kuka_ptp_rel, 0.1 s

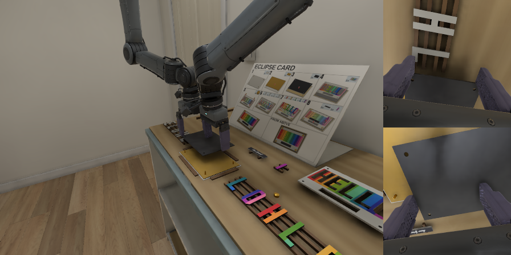R joints -31 45 -73 111 43 -51 64, -15 -189 62, 12 -1 -99, 38 92 4, 94. L joints 1 13 -95 93 5 -80 -24, 21 -53 57, 1 1 -100, 92 -39 0, 94. Torso joints 757. Base. Camera -481 -520 348, 67 64 -38, 66 -75 -8

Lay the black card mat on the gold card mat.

R: PTP_REL {A1 -1.28, A2 1.25, A3 -0.26, A4 -0.43, A5 0.28, A6 2.00, A7 0.96}
L: PTP_REL {A1 -0.10, A2 -1.92, A3 -1.90, A4 -1.79, A5 0.81, A6 -0.18, A7 1.12}
